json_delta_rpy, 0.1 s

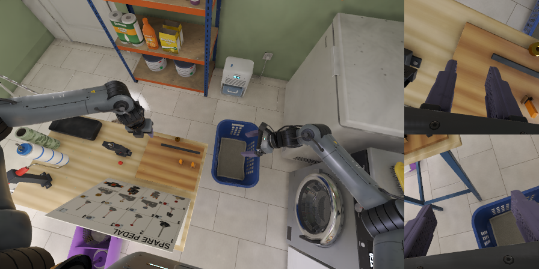R 498 -136 94, -3 65 -76, 99 -8 -11, 94. L 427 325 135, 2 5 -100, 22 -98 -4, 37. Base. Camera 214 13 845, 35 8 -93, 23 -97 0

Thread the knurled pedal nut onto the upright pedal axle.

{"left": {"position": {"x": 10.5, "y": -19.2, "z": -7.1}, "rotation": {"roll": 0.7, "pitch": 0.1, "yaw": -0.4}, "grip": 0.44}}
